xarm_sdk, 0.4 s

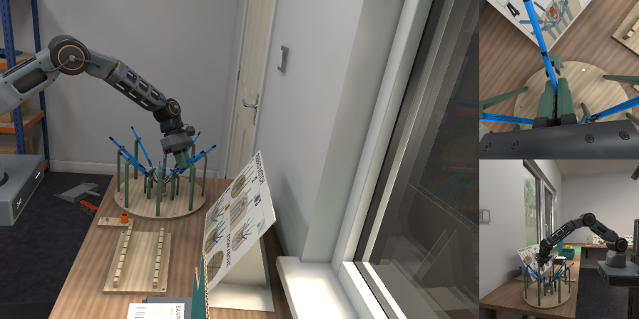R 639 107 160, 34 -42 -84, -77 -64 1, 2. Base. Camera 528 -1009 664, 24 89 -38, 97 -21 13
arm.set_servo_cartesian([638.5, 106.7, 159.8, 179.4, -32.6, -49.8])
arm.set_gripper_position(22)
base.move(0.0, 0.0, 0.0)

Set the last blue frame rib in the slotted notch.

arm.set_servo_cartesian([640.2, 104.3, 143.1, 179.3, -32.6, -49.7])
arm.set_gripper_position(4)
base.move(0.1, 0.0, 0.0)
